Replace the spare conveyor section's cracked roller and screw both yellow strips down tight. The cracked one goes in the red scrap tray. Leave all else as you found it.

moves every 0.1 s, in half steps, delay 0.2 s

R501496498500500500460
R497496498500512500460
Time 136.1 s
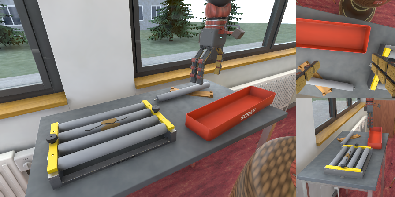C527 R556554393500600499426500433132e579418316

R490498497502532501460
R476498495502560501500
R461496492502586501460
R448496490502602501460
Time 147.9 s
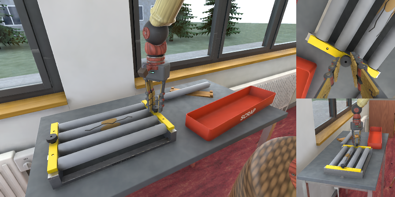C527 R507580387500600500408500540027e552432332

R501496498501382498500
R501496498501382498500
R501496498501380498500
R504496498501380498500
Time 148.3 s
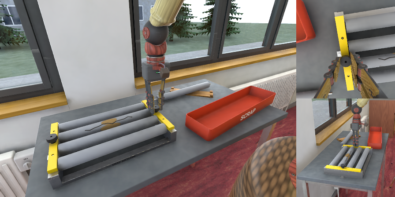C527 R507580387500600500417500444027e552432333

R504496498503382500500
R504496498503382500500
R504496498503380500500
R504496498503380500500
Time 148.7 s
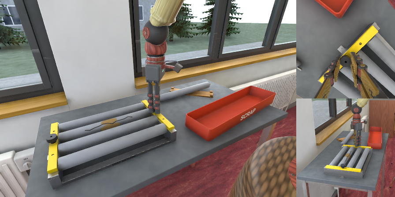C527 R507580387499600499481499402027e552432332

R504496498503380500500
R503496500503380500500
R503496500503380500500
R503496500503380500500
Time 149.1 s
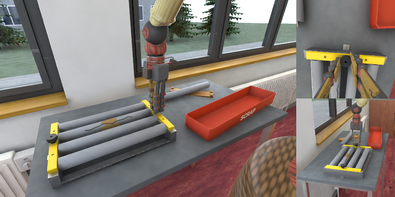C527 R507580387500600499565499424027e552432333

R503496500503382500510
R503496500503382500500
R503496500502388501500
R503496500502430501500
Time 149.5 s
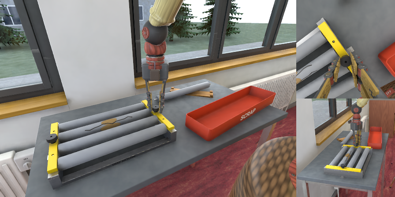C527 R507580387500600499600500504027e551432333

R503496500502476501500
hold
R503498500
hold
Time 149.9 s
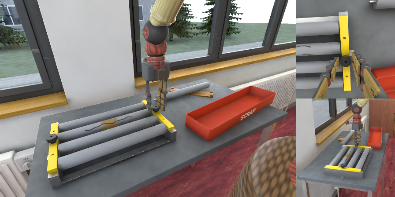C527 R507580387500600500589500545037e552432332

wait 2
R503496500500550500500
R503496500500600500500
R503496500500618500500
R501498498499618502500
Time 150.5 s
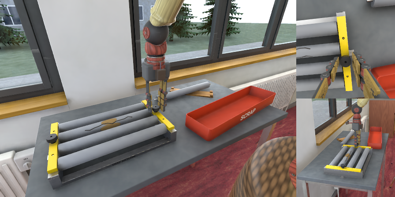C527 R507580387500600500595500531037e552432332

R501498498499618502500
R503498500500620500500
R503496500500620500500
R503496500499618502500
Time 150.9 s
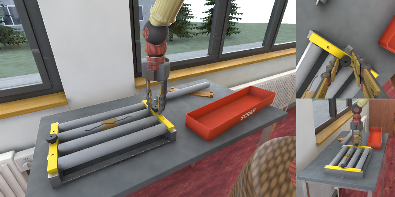C527 R507580387500600500584500446037e552432332

R503496500499618502500
R503498500500620500500
R503498500500620500500
R503498500499618502500
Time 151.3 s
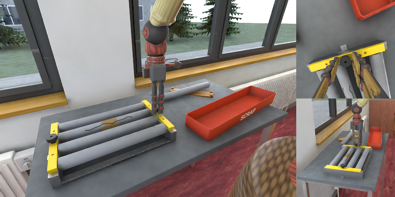C527 R507580387500600500510500401037e552432332

R503496500499618502500
R503496500500620500500
R501496498500620500500
R501498498499620502500
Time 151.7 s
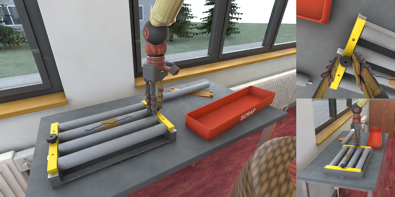C527 R507580387500600500428500430037e552432332

R503498500499618502500
R503496500500618500500
R503496500500620500500
R503496500500620503500
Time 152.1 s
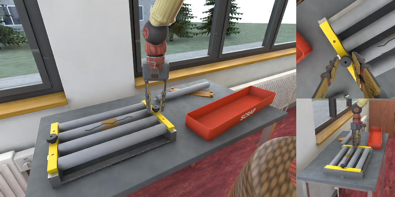C527 R507580387500600500401500513037e552432332

R503498500500618503500
R503498500500618500500
R501498498500620500500
R500496500499620502483
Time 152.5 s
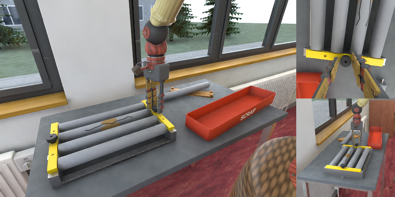C527 R507580387500600500458500591037e552432332

R503496500499618502500
R503496500499610502500
R503498500500570500500
hold
